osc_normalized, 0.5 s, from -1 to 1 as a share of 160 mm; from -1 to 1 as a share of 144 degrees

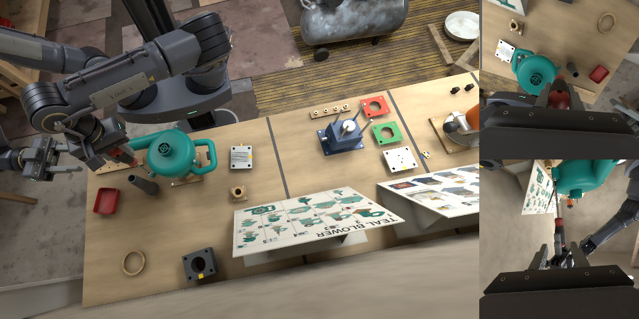R 405 -196 336, 18 98 -7, -98 18 -1, 45. L 426 -70 344, 0 0 -100, 26 -97 0, 31. Base. Camera 714 242 888, -36 -3 -93, 19 98 -10

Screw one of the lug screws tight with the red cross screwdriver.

[0.000, 0.000, 0.000, 0.000, 0.000, 0.000, 0.18, 0.022, -0.007, -0.001, 0.000, 0.000, -0.430, 1.00, 0.000, 0.000, 0.000]
